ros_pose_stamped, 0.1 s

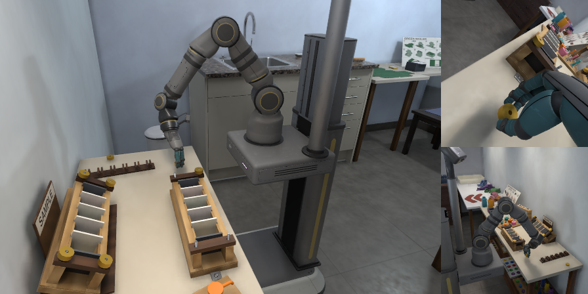R 387 13 39, 0 0 -100, -5 100 0, 19, tips 13 22 105, 20 53 106, 5 54 106. Base. Camera 505 902 540, -26 -86 -44, -96 29 1
pose: {position: {x: 0.3875, y: 0.0131, z: 0.0390}, orientation: {x: -0.024, y: 1.000, z: -0.001, w: 0.002}}
gripper: {position: 0.0192}
thumb: {thumb_x: 0.0131, thumb_y: 0.0216, thumb_z: 0.1046}
index: {index_x: 0.0202, index_y: 0.0530, index_z: 0.1057}
middle: {middle_x: 0.0053, middle_y: 0.0536, middle_z: 0.1055}
base: {forward: 0.0000, left: 0.0000, turn_left: 0.000}

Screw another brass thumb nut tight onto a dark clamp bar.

pose: {position: {x: 0.3955, y: 0.0508, z: 0.0800}, orientation: {x: -0.188, y: 0.982, z: -0.001, w: 0.002}}
gripper: {position: 0.0041}
thumb: {thumb_x: 0.0148, thumb_y: 0.0400, thumb_z: 0.0993}
index: {index_x: 0.0188, index_y: 0.0443, index_z: 0.1031}
middle: {middle_x: 0.0049, middle_y: 0.0437, middle_z: 0.1015}
base: {forward: 0.0001, left: 0.0002, turn_left: 0.000}
